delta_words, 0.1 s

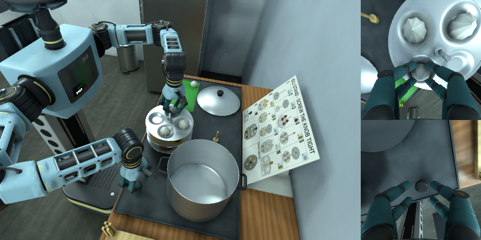R -117 690 330, 0 100 0, -51 0 -86, 35, tips 19 -26 131, 19 26 131, -19 26 131, -19 -26 131. L 2 601 606, 0 100 0, -91 0 -42, 16, tips 18 16 130, 19 -16 130, -19 -17 130, -19 17 130. Base. Camera 1556, 4 74 67, 100 -5 0

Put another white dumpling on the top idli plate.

R right 0 open 1t500500500i500500500m500500500r500500500 L right 0 close 15t500497499i500502499m500503499r500498499 B500500500
